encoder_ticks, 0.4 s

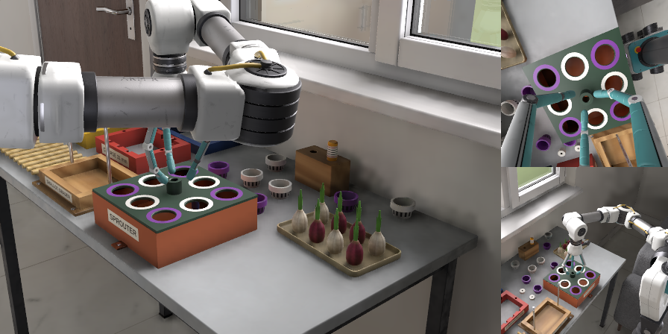R joints 90 29 -79 101 -95 99 121, 494 -15 113, 1 0 -100, -65 76 0, 43, tips 0 -28 199, 24 14 199, -24 14 200. Torso joints 253. Base. Camera -128 -1004 605, 59 72 -38, 78 -63 0
3078,2372,1151,3199,966,3170,3427,43,0,-28,199,24,14,199,-24,14,200,253,0,0,2048

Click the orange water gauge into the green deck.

3128,2378,1175,3111,940,3169,3354,22,0,-22,198,17,10,197,-16,9,198,253,0,0,2048
